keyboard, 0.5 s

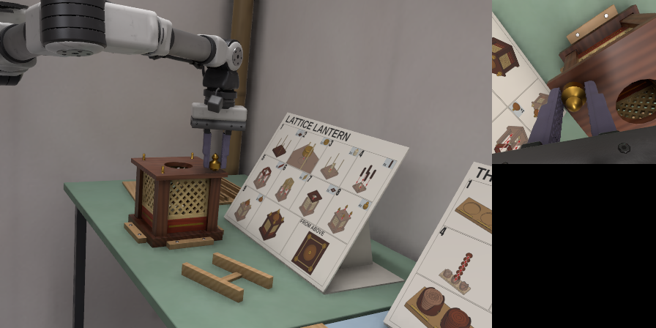R -44 250 1122, 0 100 0, -99 0 -17, 25. Base. Camera 420, 2 22 98, 100 -9 0

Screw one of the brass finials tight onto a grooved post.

> r2 e8 x6
